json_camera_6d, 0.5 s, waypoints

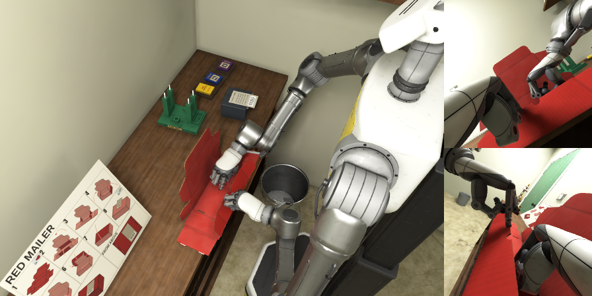R -3 145 1387, -25 78 57, -61 33 -72, 0, tips 22 48 87, 18 54 135, 6 47 80, -11 43 71. L 26 190 1305, -62 16 77, 64 67 37, 0, tips 23 -48 87, 17 -62 137, 6 -47 80, -11 -43 71. Base. Camera 2014, 2 -62 -79
{"right": {"position": [-0.003, 0.145, 1.387], "rotation": [0.748, 0.530, -0.398, -0.615, 0.330, -0.716], "gripper": 0.000, "thumb": [0.022, 0.048, 0.087], "index": [0.018, 0.054, 0.135], "middle": [0.006, 0.047, 0.080], "ring": [-0.011, 0.043, 0.071]}, "left": {"position": [0.026, 0.190, 1.305], "rotation": [0.453, -0.726, 0.518, 0.643, 0.668, 0.374], "gripper": 0.000, "thumb": [0.023, -0.048, 0.087], "index": [0.017, -0.062, 0.137], "middle": [0.006, -0.047, 0.080], "ring": [-0.011, -0.043, 0.071]}, "base": [0.000, 0.000, 0.000]}

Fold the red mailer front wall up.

{"right": {"position": [-0.002, 0.154, 1.398], "rotation": [0.746, 0.532, -0.400, -0.622, 0.343, -0.704], "gripper": 0.000, "thumb": [0.022, 0.047, 0.087], "index": [0.017, 0.063, 0.137], "middle": [0.006, 0.047, 0.080], "ring": [-0.011, 0.043, 0.071]}, "left": {"position": [0.060, 0.201, 1.293], "rotation": [0.458, -0.721, 0.521, 0.576, 0.687, 0.444], "gripper": 0.000, "thumb": [0.023, -0.048, 0.087], "index": [0.016, -0.065, 0.137], "middle": [0.006, -0.047, 0.080], "ring": [-0.011, -0.043, 0.071]}, "base": [0.000, 0.000, 0.000]}
